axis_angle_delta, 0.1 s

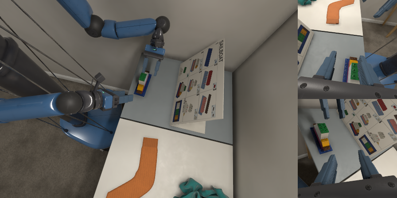R 343 -148 951, 77 31 -56, 61 -61 51, 50. L 463 -9 917, -31 -74 -60, -92 40 -2, 50. Base. Camera 387 -413 1512, 9 40 -91, 99 -11 5

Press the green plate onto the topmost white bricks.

right position: 0.1 0.0 -0.1; rotation: 0.52 0.84 0.16 0.1
left position: 5.1 -2.1 2.1; rotation: 0.35 0.93 0.10 0.1
base: 0.0 0.0 0.0
